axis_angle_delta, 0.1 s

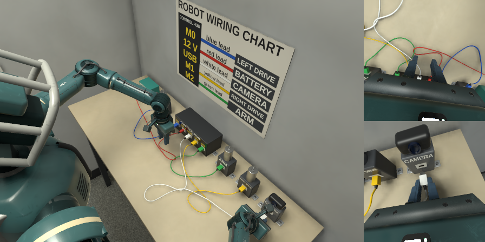R 611 -336 46, 70 0 -72, 0 -100 0, 17. L 502 145 131, 0 1 -100, 0 100 1, 34. Base. Camera 134 -492 954, 42 58 -70, 80 -60 0

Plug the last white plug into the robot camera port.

right position: 0.1 0.0 0.1; gripper: 0.0
left position: 0.0 0.0 0.0; rotation: -0.20 -0.98 -0.05 0.1
base: 0.0 0.0 0.0
